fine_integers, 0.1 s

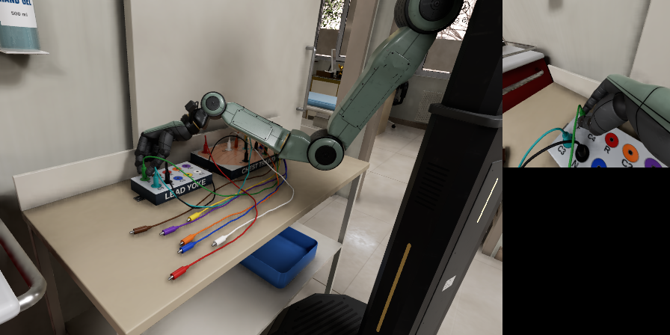R 403 567 64, -40 49 -78, 78 62 -1, 0, tips 21 44 148, 22 69 150, 8 54 76, -13 51 67. Base. Camera -378 748 424, 76 -51 -40, -52 -85 9
40330,56715,6352,-10931,-22469,-3712,0,2088,4375,14808,2216,6906,14954,839,5384,7568,-1348,5145,6732,0,0,0

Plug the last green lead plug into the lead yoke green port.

40234,56743,5735,-10956,-22489,-3613,54,2288,6775,13908,2616,4506,13954,835,5300,7625,-1344,5061,6786,19,0,-1
